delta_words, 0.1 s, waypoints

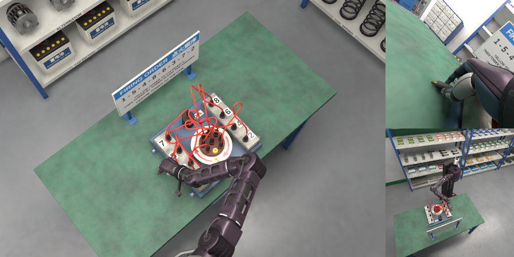R -111 1716 505, -28 93 21, -78 -35 52, 3, tips 13 28 104, 14 50 106, 6 37 56, -8 34 51, -17 34 46. Base. Camera 1744, 1 93 38, 100 -1 0

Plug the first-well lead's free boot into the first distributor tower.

R right 1 away 1 tipnear 1 cw 1 tipleft 1 open 5t500495501i499505500m500500502r500500503l500500501 B499500500
